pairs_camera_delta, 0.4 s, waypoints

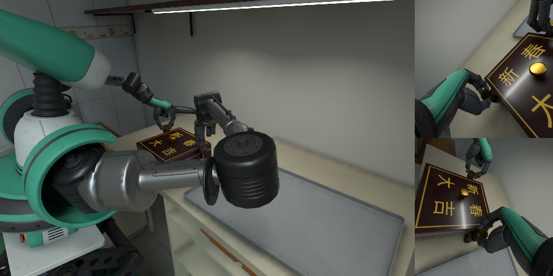R -21 27 845, 3 89 45, -12 -45 89, 17, tips 15 31 124, 24 60 125, 7 66 125, -10 43 56, -22 42 51. L -177 -51 1012, 3 89 45, -89 23 -40, 18, tips 14 -30 124, 24 -64 125, 5 -62 125, -10 -43 56, -22 -42 51. Base. Camera 529, -3 -89 -46

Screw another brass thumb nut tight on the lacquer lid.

R: position x=-1 y=-1 z=+0 rotation rx=+1.3 ry=+39.3 rz=+20.1 grip=-14 thumb thumb_x=+3 thumb_y=+24 thumb_z=-9 index index_x=-2 index_y=-12 index_z=-4 middle middle_x=-1 middle_y=-13 middle_z=-5 ring ring_x=+0 ring_y=+0 ring_z=+0 little little_x=+0 little_y=+0 little_z=+0 | L: position x=+1 y=-1 z=+0 rotation rx=+1.5 ry=+39.2 rz=+19.8 grip=-14 thumb thumb_x=+3 thumb_y=-25 thumb_z=-9 index index_x=-2 index_y=+16 index_z=-5 middle middle_x=+1 middle_y=+10 middle_z=-4 ring ring_x=+0 ring_y=+0 ring_z=+0 little little_x=+0 little_y=+0 little_z=+0 | base forward=+0 left=+0 turn_left=+0.0
